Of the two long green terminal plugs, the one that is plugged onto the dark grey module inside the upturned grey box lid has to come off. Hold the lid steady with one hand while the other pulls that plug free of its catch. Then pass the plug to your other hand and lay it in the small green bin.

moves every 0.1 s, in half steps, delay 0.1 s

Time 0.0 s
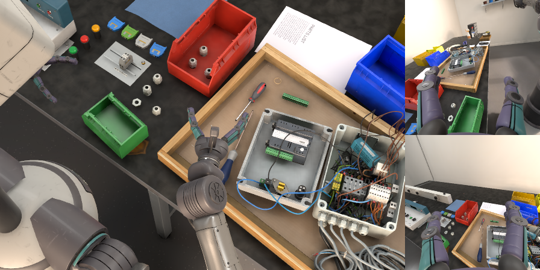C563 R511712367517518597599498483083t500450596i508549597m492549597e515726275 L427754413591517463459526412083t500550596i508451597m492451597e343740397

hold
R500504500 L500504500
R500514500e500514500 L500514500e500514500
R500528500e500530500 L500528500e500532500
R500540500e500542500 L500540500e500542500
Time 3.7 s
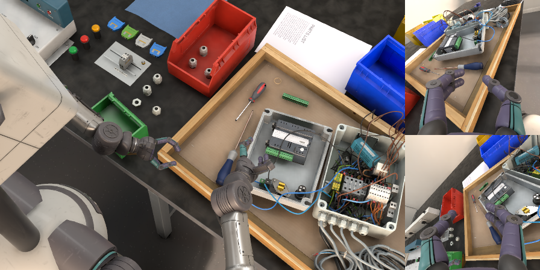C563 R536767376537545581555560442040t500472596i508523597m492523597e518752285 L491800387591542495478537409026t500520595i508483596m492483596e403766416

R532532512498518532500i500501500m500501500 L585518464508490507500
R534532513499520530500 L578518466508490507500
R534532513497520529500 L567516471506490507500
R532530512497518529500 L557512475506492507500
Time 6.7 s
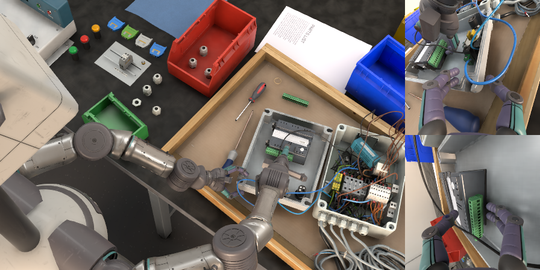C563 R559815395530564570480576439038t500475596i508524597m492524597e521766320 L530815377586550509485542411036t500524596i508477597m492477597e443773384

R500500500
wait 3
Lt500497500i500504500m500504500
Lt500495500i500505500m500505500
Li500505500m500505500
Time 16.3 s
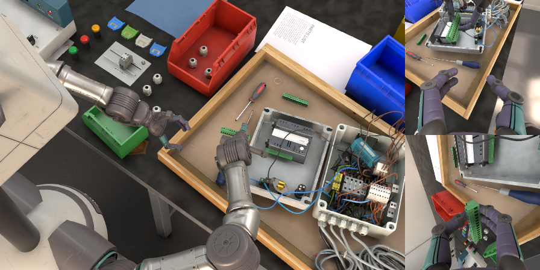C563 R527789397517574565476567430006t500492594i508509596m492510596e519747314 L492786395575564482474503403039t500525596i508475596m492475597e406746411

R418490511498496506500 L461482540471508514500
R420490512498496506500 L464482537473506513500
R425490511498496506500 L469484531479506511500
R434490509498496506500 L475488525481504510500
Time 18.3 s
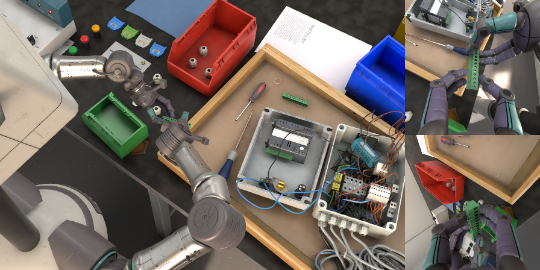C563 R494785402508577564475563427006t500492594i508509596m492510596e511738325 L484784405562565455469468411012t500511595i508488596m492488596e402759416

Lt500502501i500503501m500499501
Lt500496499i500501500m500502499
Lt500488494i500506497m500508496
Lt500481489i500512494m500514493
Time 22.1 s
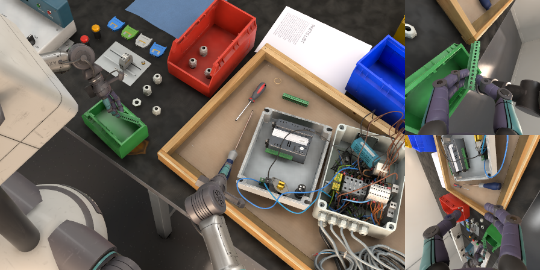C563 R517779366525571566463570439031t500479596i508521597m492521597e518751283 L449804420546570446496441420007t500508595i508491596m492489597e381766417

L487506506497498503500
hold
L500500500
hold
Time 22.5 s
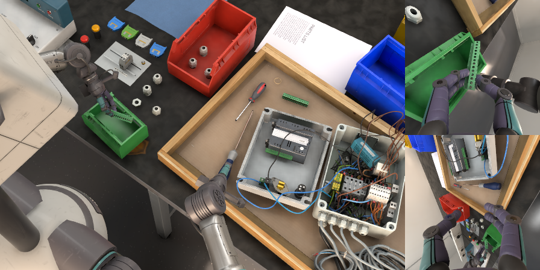C563 R517779366525571566463570439031t500479596i508521597m492521597e518751283 L446806422545570445500438421007t500508595i508491596m492489597e380767417

L500502500502500501500
L500520500505502504500
L500542500505504509500
L499554502505504509500
L499556502504502506500
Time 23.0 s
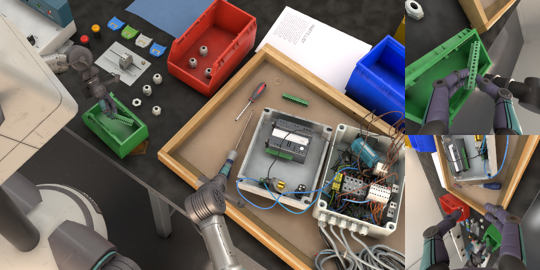C563 R517779366525571566463570439031t500479596i508521597m492521597e518751283 L446811422541573446500440420007t500508595i508491596m492489597e381768417

L500556500
L501552498
L500540500
L500528500
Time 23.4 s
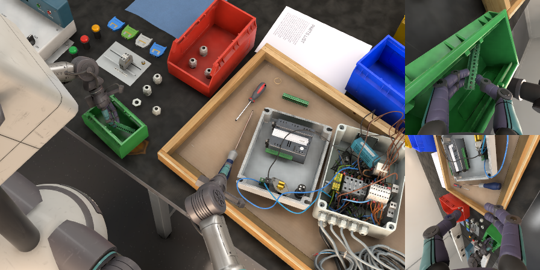C563 R517779366525571566463570439031t500479596i508521597m492521597e518751283 L446823422539575447501442419007t500508595i508491596m492489597e384773418

L500514500
hold
hold
Lt500489495i500510496m500514494
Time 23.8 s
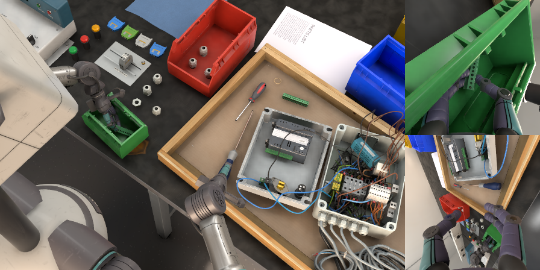C563 R517779366525571566463570439031t500479596i508521597m492521597e518751283 L446827422539575447501442419007t500508595i508491596m492489597e385775417

Lt500496499i500503499m500505499
Lt500501500i500499500m500499500
hold
Li500499500
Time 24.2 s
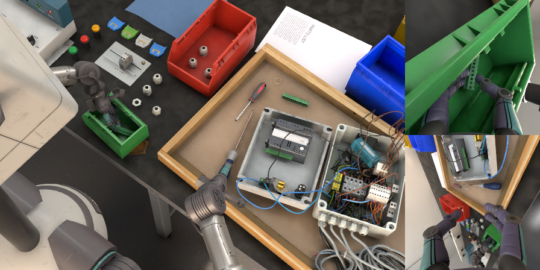C563 R517779366525571566463570439031t500479596i508521597m492521597e518751283 L446827422539575447501442419009t500509595i508490596m492487597e385775417

Lt500501500i500498500m500500499
Lt500503500i500496500m500498499
Lt500507500i500494500m500495499
Li500495501
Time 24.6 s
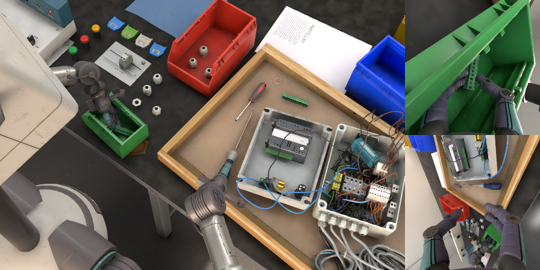C563 R517779366525571566463570439031t500479596i508521597m492521597e518751283 L446827422539575447501442419013t500511595i508488596m492486597e385775417

Lt500505501i500496501m500498501
Lt500503501m500500501
hold
L497498501
L493490506
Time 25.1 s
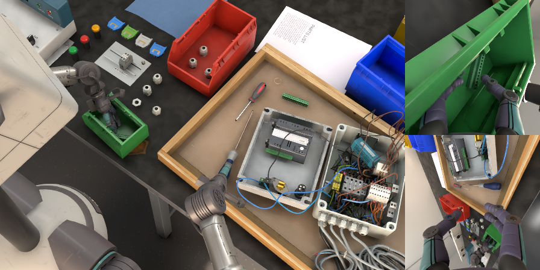C563 R517779366525571566463570439031t500479596i508521597m492521597e518751283 L446827422539575447501442419023t500517596i508483597m492483597e385775417

L490476513
L490458513
L493442508
L495426502
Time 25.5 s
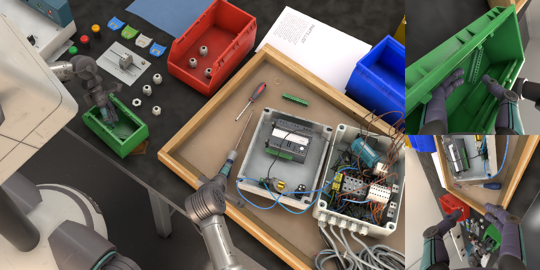C563 R517779366525571566463570439031t500479596i508521597m492521597e518751283 L444822425539575447501442419023t500517596i508483597m492483597e384773417

Re500500500 L492414499e484454498
L484410496
L478414496
L477426498
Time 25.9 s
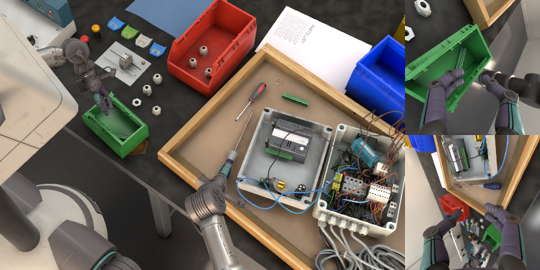C563 R517779366525571566463570439031t500479596i508521597m492521597e518751283 L442804425539575447501442418023t500517596i508483597m492483597e379764417

L480440496
L484456496
L488470497
L494484500
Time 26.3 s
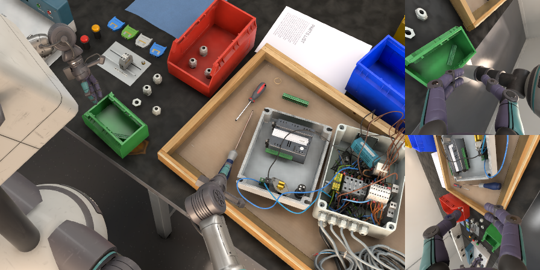C563 R517779366525571566463570439031t500479596i508521597m492521597e518751283 L438790424539575447501442418023t500517596i508483597m492483597e375759416

hold
hold
hold
hold
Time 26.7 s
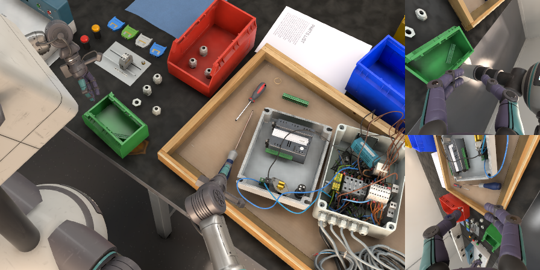C563 R517779366525571566463570439031t500479596i508521597m492521597e518751283 L437788424539575447501442419023t500517596i508483597m492483597e374758415

hold
hold
hold
hold
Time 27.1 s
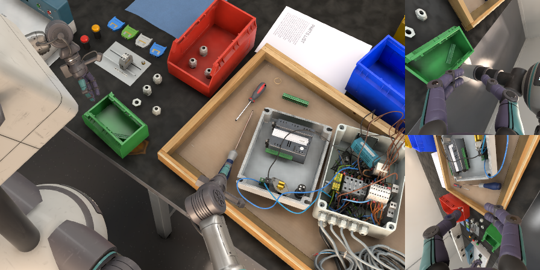C563 R517779366525571566463570439031t500479596i508521597m492521597e518751283 L437789424539575447501442419023t500517596i508483597m492483597e374758415

hold
hold
hold
hold
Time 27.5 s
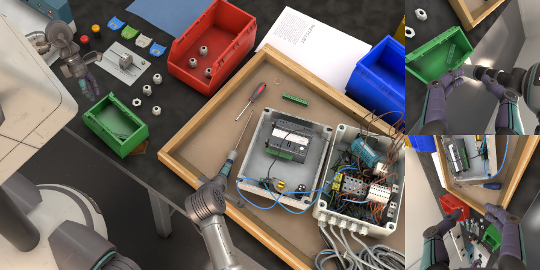C563 R517779366525571566463570439031t500479596i508521597m492521597e518751283 L437789424539575447501442419023t500517596i508483597m492483597e374758415

done
